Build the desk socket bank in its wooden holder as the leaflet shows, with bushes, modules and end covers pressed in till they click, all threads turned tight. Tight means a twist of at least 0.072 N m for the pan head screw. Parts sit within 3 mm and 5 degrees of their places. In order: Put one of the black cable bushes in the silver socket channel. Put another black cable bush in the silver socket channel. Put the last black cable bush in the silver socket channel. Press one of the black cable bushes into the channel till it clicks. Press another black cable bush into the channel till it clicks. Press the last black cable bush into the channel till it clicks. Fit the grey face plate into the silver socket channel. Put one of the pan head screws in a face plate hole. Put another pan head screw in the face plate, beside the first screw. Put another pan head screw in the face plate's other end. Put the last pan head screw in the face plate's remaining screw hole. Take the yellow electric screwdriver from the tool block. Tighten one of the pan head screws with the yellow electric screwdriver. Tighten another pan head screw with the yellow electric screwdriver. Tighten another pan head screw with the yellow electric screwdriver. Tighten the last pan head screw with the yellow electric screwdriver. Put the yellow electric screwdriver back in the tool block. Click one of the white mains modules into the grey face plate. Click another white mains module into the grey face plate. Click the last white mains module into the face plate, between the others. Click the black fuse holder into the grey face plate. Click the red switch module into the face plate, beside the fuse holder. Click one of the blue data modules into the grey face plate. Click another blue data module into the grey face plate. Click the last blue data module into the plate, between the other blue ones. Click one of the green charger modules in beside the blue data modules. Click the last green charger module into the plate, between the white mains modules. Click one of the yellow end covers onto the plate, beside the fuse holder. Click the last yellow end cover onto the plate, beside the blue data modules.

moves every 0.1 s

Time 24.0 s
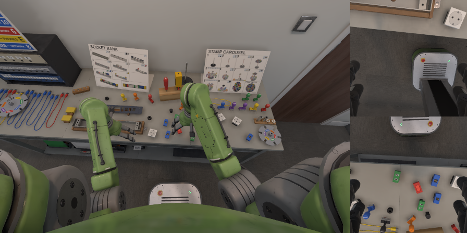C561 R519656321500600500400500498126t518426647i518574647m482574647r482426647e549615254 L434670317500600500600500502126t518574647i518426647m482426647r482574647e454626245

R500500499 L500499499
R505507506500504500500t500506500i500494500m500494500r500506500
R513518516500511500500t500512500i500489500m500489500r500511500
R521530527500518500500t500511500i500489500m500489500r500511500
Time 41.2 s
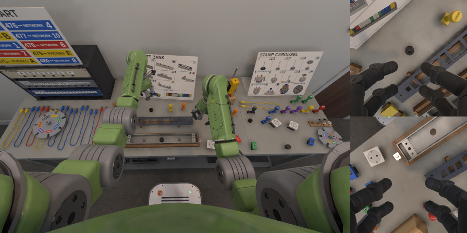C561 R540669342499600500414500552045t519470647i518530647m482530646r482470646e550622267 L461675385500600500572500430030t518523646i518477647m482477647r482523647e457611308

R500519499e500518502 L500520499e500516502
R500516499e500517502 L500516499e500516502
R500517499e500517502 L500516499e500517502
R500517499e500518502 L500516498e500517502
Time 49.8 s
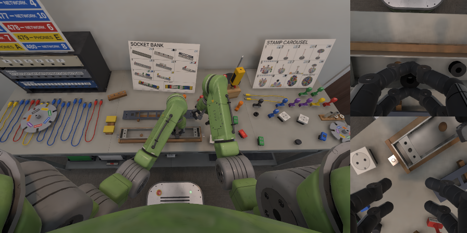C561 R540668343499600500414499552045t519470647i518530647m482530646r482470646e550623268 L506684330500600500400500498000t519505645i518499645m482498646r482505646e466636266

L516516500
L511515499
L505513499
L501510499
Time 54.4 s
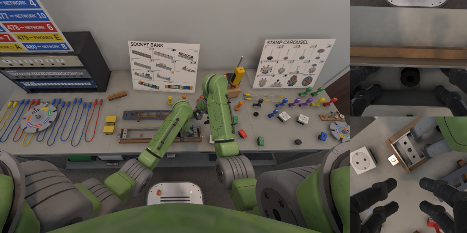C561 R540668343499600500414499552030t519477646i518523646m482523647r482477647e549623268 L511692330501600500400501498081t518550647i518453647m482453646r482547646e468637266

R501493499 L499482499t500474497i500542490m500542490r500458490
R504478500500499500500 L500470499t500499500i500497500m500497500r500504500
R515471503500497500500 L496461500500498500500m500482502r500518502
R536482508500494499500 L485455502500494501500
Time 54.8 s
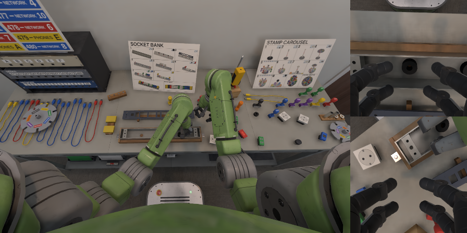C561 R543661343499600500413499550030t519477646i518523646m482523647r482477647e550620269 L510681330501600501400501497062t518542647i518464646m482464646r482536646e468635267

R553497512500491499500 L470458506500490501500
R562506515500490500500 L455471510499486500500
R562508516500490500500 L444485512499484500500
R562509515500490499500 L439492512499483501500i500499500
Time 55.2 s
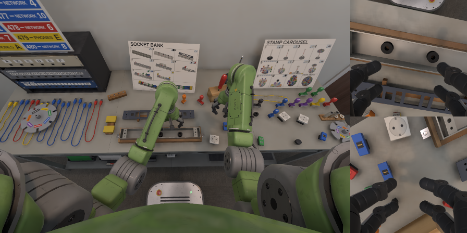C561 R566662349499600500407499538030t519477646i518523646m482523647r482477647e556617275 L493668334501600501402501479075t518546647i518455647m482454646r482545647e463630267

R562508515500490499500 L438495511499483501500
R563508514501490499500 L439499511500483501500
R563508514501490499500 L444501510500485501500
R563509515501491499500 L454502509500487501500
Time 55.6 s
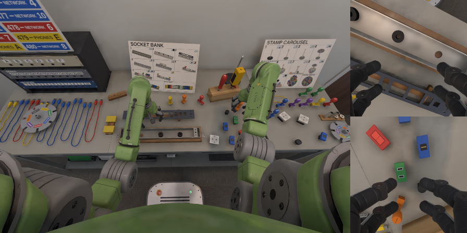C561 R593666355499600499403499524030t519477646i518523646m482523647r482477647e567615284 L469667339501600500410501457076t518546647i518454647m482454646r482546647e457629266

R563509516501491498500 L467502506500491501500
R562511515501490498500 L483501503500495501500
R558517514501490499500e532483524 L494500500
R549530511502490499500
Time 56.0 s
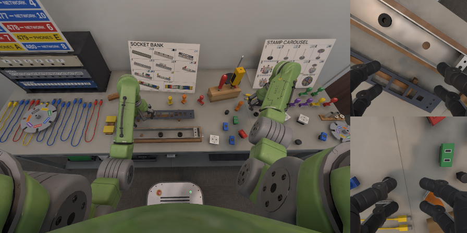C561 R618671362499600498401499510030t519477646i518523646m482523647r482477647e580609295 L460668341501600500414500449076t518546647i518454647m482454646r482546647e455629267

R536539508502491499500
R521540504501493499500
R510531503502495498500
R502517501502497498500
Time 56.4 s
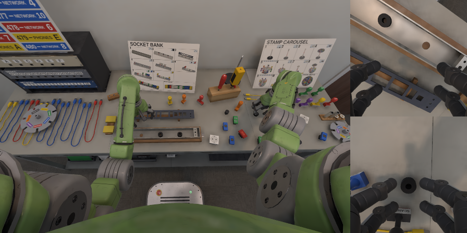C561 R629687364499600499400499500030t519477646i518523646m482523647r482477647e588607301 L460668340500600500414500449076t518546647i518454647m482454646r482546647e454629267

hold
hold
R499499499
R499501499 L500499499
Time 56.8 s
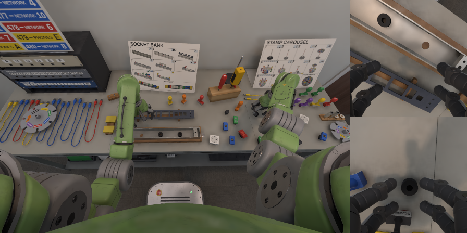C561 R629688364500600500400500498030t519477646i518523646m482523647r482477647e588608301 L460668341500600500414500449076t518546647i518454647m482454646r482546647e455629267

R499507499
R498511499
R498512499
R498510498
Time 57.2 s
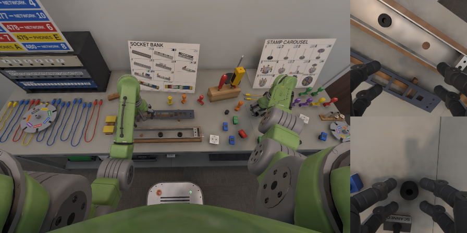C561 R629693364500600500400500499030t519477646i518523646m482523647r482477647e588608302 L460667341500600500414500449076t518546647i518454647m482454646r482546647e455629267

hold
hold
hold
R499499499
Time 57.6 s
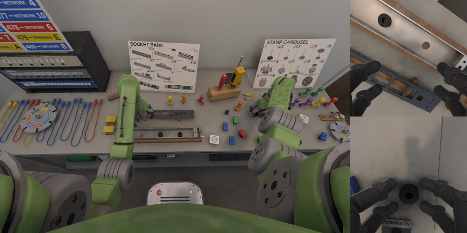C561 R629694364500600500400500499030t519477646i518523646m482523647r482477647e588609302 L460667341500600500414500449076t518546647i518454647m482454646r482546647e455629267

hold
Rt500504500i500496500m500495500r500504500 L494499498500499500500
Rt500505500r500505500e500500501 L481498496500495500500e495495496
Rt499505500i500496500m500495500r500505500e500501501 L466497493500490500500e492491493
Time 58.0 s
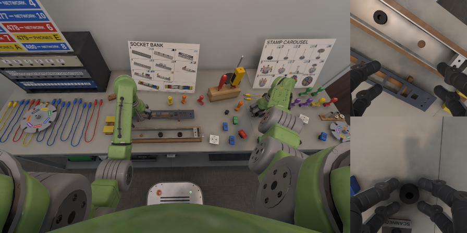C561 R629695364500600500400500499023t519481646i518520646m482519647r482481647e588609302 L455667340500600500416500445076t518546647i518454647m482454646r482546647e454628266

Rt499505500i500496500m500495500r500505500 L453496491500486500500
Rt500505500i500496500m500495500r500505500 L446496490500484500500
Rt500505500i500496500m500495500r500505500 L444498490500483500500
Rt500505500i500496500m500495500r500505500e500500501 L444500490500483500500e488495498
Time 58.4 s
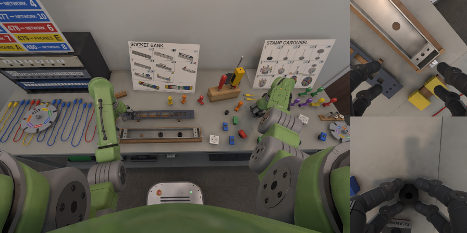C561 R629695364500600500400500499012t518487646i518515646m482514647r482486647e588610302 L434667336501600500431501428076t518546647i518454647m482454646r482546647e450626264

Rt500505500i500496500m500495500r500505500 L445502490500484501500
Rt500505500i500496500m500495500r500505500 L450503490500485501500
Rt500505500i500496500m500495500r500505500 L459503492500488501500
Rt500505500i500495500m500494500r500505500 L471502494500491501500
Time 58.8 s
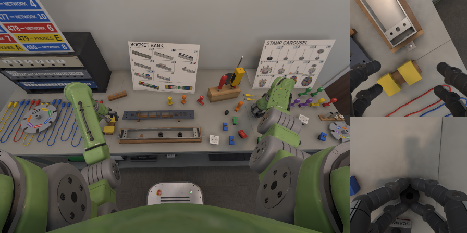C561 R629695364500600500400500499002t518493647i518511647m482509647r482492647e588610302 L415668333501600500446500416076t518546647i518454647m482454646r482546647e445625264

Ri500495500r500505500 L485500497
R499492499t500501500i500499500m500497499r500501500
R499476499t500504498i500495498m500493497r500506497
R497458498500499501500t500508496i500490495m500488494r500511494
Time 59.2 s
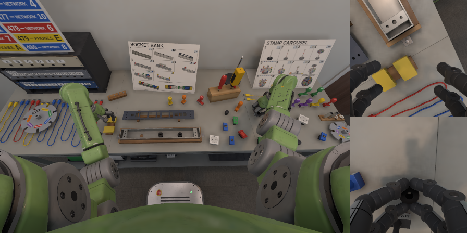C561 R629689364501600500400501498000t519495647i518509647m482507647r482494647e587611301 L413668332500600500448500414076t518546647i518454647m482454646r482546647e443625265

R492445496500495501500t500509495i500487494m500486493r500514493
R479446494500488500500t500509496i500487494m500485493r500514494
R459462491500478500500
R443479487499469500500m500489495
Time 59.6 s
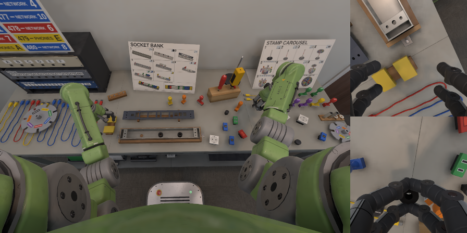C561 R617671362501600502403501476000t519498645i518505645m482503646r482496646e581612295 L413668333500600500448500414076t518546647i518454647m482454646r482546647e444625265

R435489486498466501500 L499500499
R433493486498465501500t499507497r500512494
R434495485499466501500m500489494
R434496485499466501500
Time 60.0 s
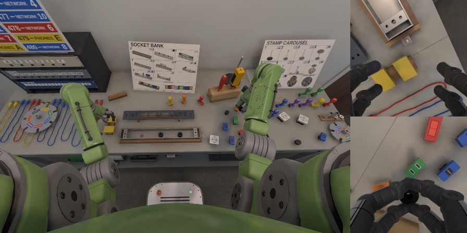C561 R591668356501600501425501433000t519499645i518505645m482503646r482497646e567616285 L413668332500600500448500414076t518546647i518454647m482454646r482546647e444625265

R434496485499465500500
R433497485499465500500
R433498485499465501500
R434498485499466501500
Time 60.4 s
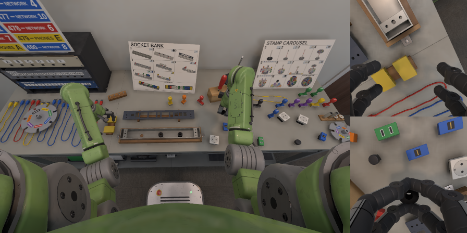C561 R564666351501600501466501406000t519499645i518505645m482503645r482497646e556618276 L413668333500600500448500414076t518546647i518454647m482454646r482546647e444626265

R435499485499466501500
R435500485499466501500
R434500485499465501500
R434500485500465501500
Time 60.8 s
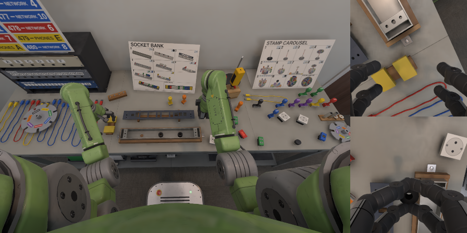C561 R537666345501600500514500401000t519499645i518505645m482503645r482497646e549617270 L413668333500600500448500414076t518546647i518454647m482454646r482546647e444626265

R434501485500466501500
R434502485500466501500
R435503485499466501500
R435503485499465501500
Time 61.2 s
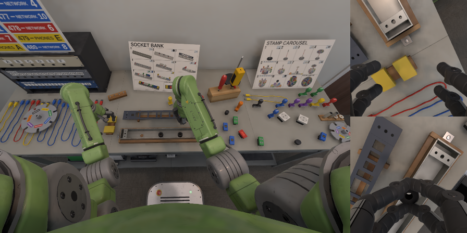C561 R510667339501600500559499419000t519499645i518505645m482503645r482496646e542617270 L413668333500600500448500414076t518546647i518454647m482454646r482546647e444626265

R435503486500466501500
R435505485500466501500
R435506485500466501500
R436509485500466502500
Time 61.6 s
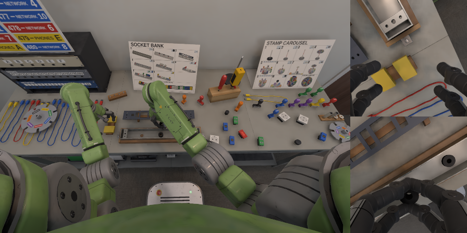C561 R483670334501600500590499456000t519499645i518505645m482503645r482496646e532615273 L413668333500600500448500414076t518546647i518454647m482454646r482546647e444626265

R438515486500466502500
R447522488500468501500
R462527491500473501500
R479525494500481502500
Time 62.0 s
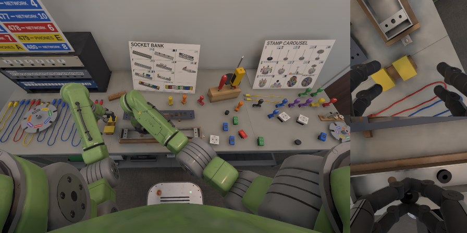C561 R464679330502600500600498497000t519499645i518505645m482503645r482496646e520614277 L413669333500600500448500414076t518546647i518454647m482454646r482546647e445626265

R492515497
R498505498501497502500
hold
Rt499505497i500491496m500491496r500510495
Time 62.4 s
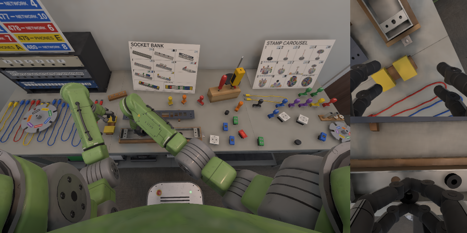C561 R462682329500600500600500502000t519499645i518505645m482503645r482496646e519615277 L413668333500600500448500414076t518546647i518454647m482454646r482546647e444625265

R499501500t499504498i500493497m500493497r500508496
R493508500
R488514499
R486517498i500492497m500492496r500509496
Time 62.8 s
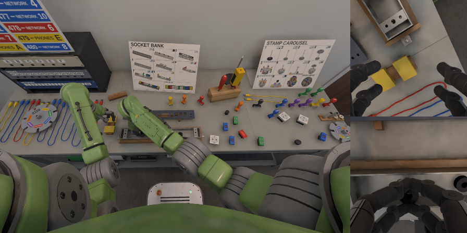C561 R458686329500600500600500502000t519499645i518506645m482503646r482496646e517616278 L413669333500600500448500414076t518546647i518454647m482454646r482546647e444625265

R488516499t499505497i500491496m500490495r500511495
R493514498t499506497i500489495m500489495r500512494
R497511499
R500510499t499506497
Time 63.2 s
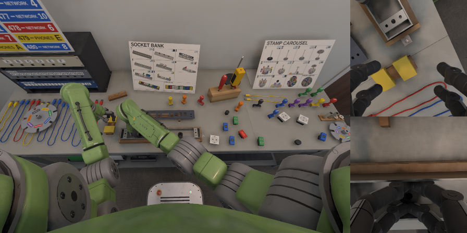C561 R455692329500600500600500502000t519499645i518505645m482502646r482496646e514616280 L413668333500600500448500414076t518546647i518454647m482454646r482546647e445625265

R501507499
hold
hold
Rt500497500i500502500m500502500r500498500
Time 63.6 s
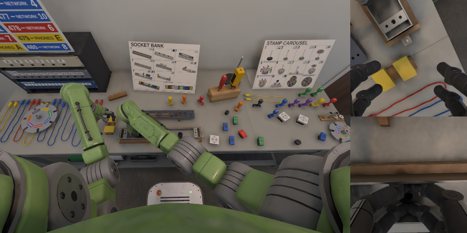C561 R455693329500600500600500502000t519499645i518505645m482502646r482496646e513617280 L413669333500600500448500414076t518546647i518454647m482454646r482546647e444626265

hold
Rt500497500i500502500r500499500
R501501499t499496500i500503500m500503500
hold
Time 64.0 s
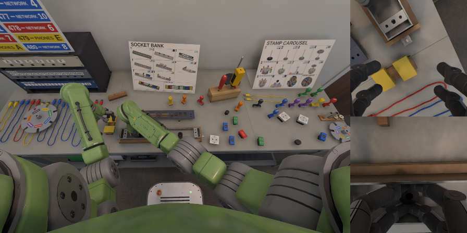C561 R455693329500600500600500502000t519496644i518508645m482504645r482496645e513617280 L413669333500600500448500414076t518546647i518454647m482454646r482546647e444625265

Rt499496500
Rt499496500i500503500
hold
hold
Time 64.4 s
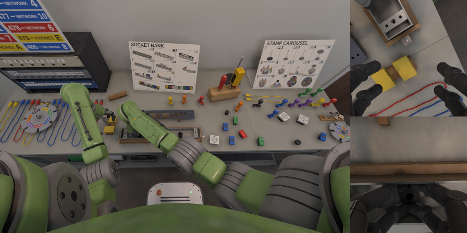C561 R455693329500600500600500502003t518492644i518510645m482505645r482496645e513617280 L413669333500600500448500414076t518546647i518454647m482454646r482546647e445625265

Rt501493501i500504500
hold
Rt502493501i500504500
Rt501493502i500504501m500502500
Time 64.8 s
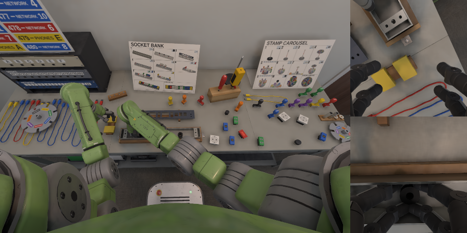C561 R455693329500600500600500502014t520484645i518514645m482505645r482495645e513617280 L413668333500600500448500414076t518546647i518454647m482454646r482546647e445625265

Rt500492502i500505501
Rt499492501i500505501
Rt499494500i500505501
hold
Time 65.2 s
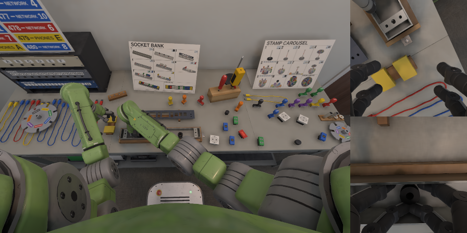C561 R455693329500600500600500502029t519475647i518520646m482506645r482495645e513617280 L413669333500600500448500414076t518546647i518454647m482454646r482546647e445625265

Rt500501500i500503500r500499500
Rt500501500i500499500
Rm500502500r500498500
Rt500499500i500499500m500503500r500497500
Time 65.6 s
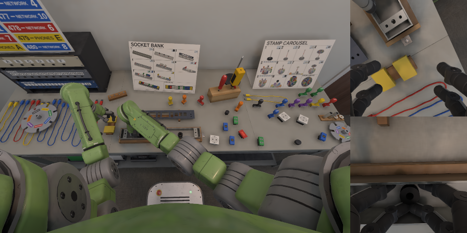C561 R455693329500600500600500502028t519476647i518520646m482507645r482494646e513617280 L413669333500600500448500414076t518546647i518454647m482454646r482546647e445625265

Rt500498500i500501500m500503500r500497500
Rt500497500i500503500m500504500r500496500
Rt500494500i500506500m500507500r500493500
Rt500488500i500511500m500522501r500479501
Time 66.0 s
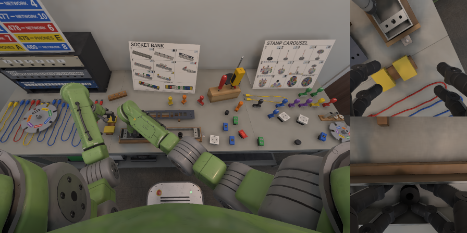C561 R455694329500600500600500502037t519471647i518524646m482513645r482488645e513617280 L413669333500600500448500414076t518546647i518454647m482454646r482546647e445625265

Rt500488499i500510500m500525501r500473500
Rt499491499i500509500m500523501r500475500
Ri500506500m500515500r500483499
Rt499503500i500499500m500501500r500498500
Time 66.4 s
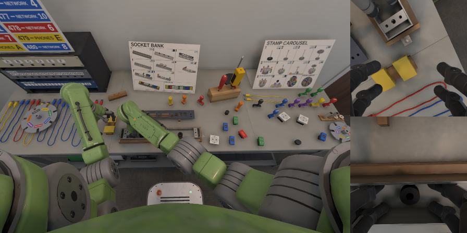C561 R455694329500600500600500502058t518460646i518534646m482538646r482461646e513617280 L413669333500600500448500414076t518546647i518454647m482454646r482546647e445625265

Rm500497501r500503501
R501498499t500505501
R501496499t500504500i500498500m500495500r500504500
R501491499t500505500m500495500r500505500
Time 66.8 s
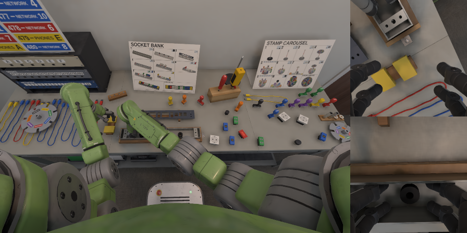C561 R455693329500600500600500502049t518466646i518531646m482533646r482466646e514617279 L413669333500600500448500414076t518546647i518454647m482454646r482546647e445625265

R501485499i500495499m500495499r500505499
R501473499t500520495i500471491m500472492r500528492
R501462499t500533486i500454477m500455478r500546478
R501456499t500496501i500508502m500506502r500495502
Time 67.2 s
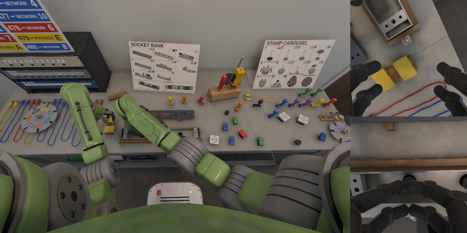C561 R456680329499600501600501502000t518490640i518501636m482505638r482494638e515614279 L413669333500600500448500414076t518546647i518454647m482454646r482546647e445625265

R501457499
R501471499
R501488499
hold
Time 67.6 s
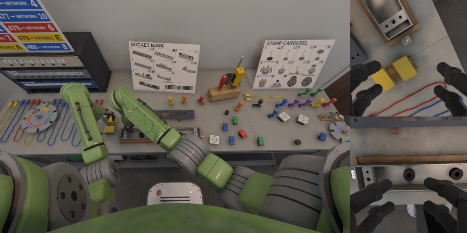C561 R456671329500600500600500502043t518470646i518529646m482529647r482471646e515610279 L413669333500600500448500414076t518546647i518454647m482454646r482546647e444625265

hold
hold
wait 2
R502499500
hold
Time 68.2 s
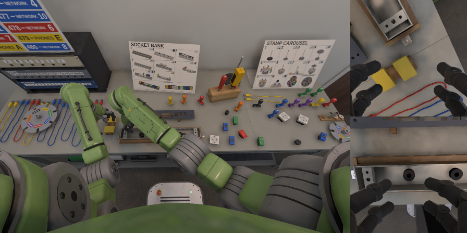C561 R456671329500600500600500502044t518470646i518530646m482530647r482471647e515610279 L413668333500600500448500414076t518546647i518454647m482454646r482546647e445625265

L501499499
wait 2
Rt500503501i500500501m500500501r500500501
Rt500517503i500500504m500495504r500505504
Rt501538501i500488507m500489507r500511507
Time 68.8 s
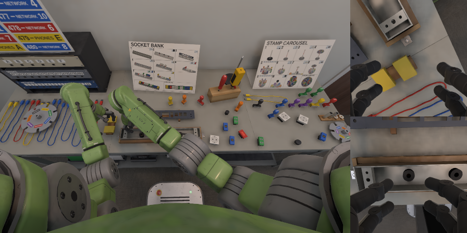C561 R456671329500600500600500502039t518475648i518530648m482529648r482471648e515610279 L413668333500600500448500414076t518546647i518454647m482454646r482546647e445625265

Rt501554491i500482507m500483507r500517507
Rt500553481i500483504m500483504r500515504
hold
Rt500522485i500487500
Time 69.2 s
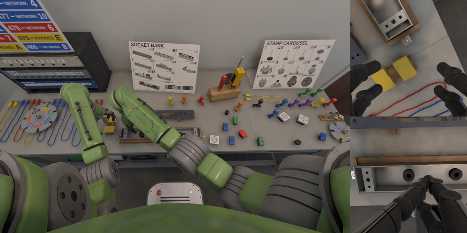C561 R456671329500600500600500502000t518523644i518531657m482513656r482486655e515610279 L413668333500600500448500414076t518546647i518454647m482454646r482546647e445625265

Rt499507495i500481499m500498499r500505500
Rt495503496i500472491m500490492r500507493
Rt488492500i500473476m500495478r500507479
Rt486485500i500482459m500502461r500501462
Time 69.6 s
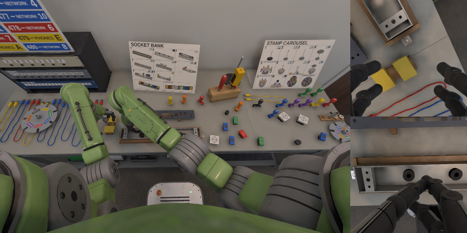C561 R456671329500600500600500502000t514518645i518524653m482505648r482493649e515610279 L413668333500600500448500414076t518546647i518454647m482454646r482546647e445625265

Rt488481502i500488460m500503461r500496461
Rt495489500m500505474r500495473
Rt496493500i500504488m500502492r500497491
Rm500503497r500498496
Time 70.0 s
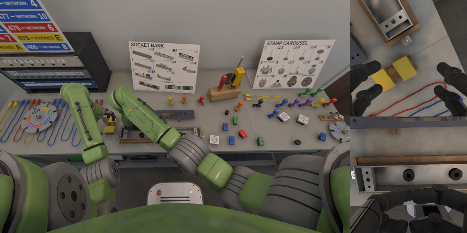C561 R456671329500600500600500502000t501501646i518512613m482509610r482490610e515610279 L413668333500600500448500414076t518546647i518454647m482454646r482546647e445625265

Rt499498500i500501496
R501503499i500500498 L501494499
R500512500 L501483499
R500519501t500501500 L501474499
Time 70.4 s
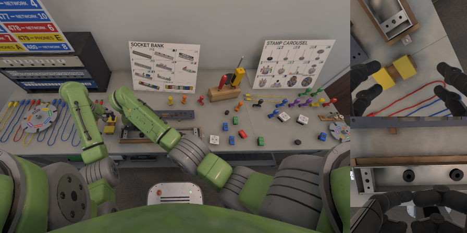C561 R456673330500600500600500502000t500499646i518512609m482511608r482489608e514611279 L413666333500600500448500414076t518546647i518454647m482454646r482546647e444624265

R500520500t500502500i500499499 L501472499
R501515500 L501478499
R501507499t500500501e500504500 L501489499e500487500
hold
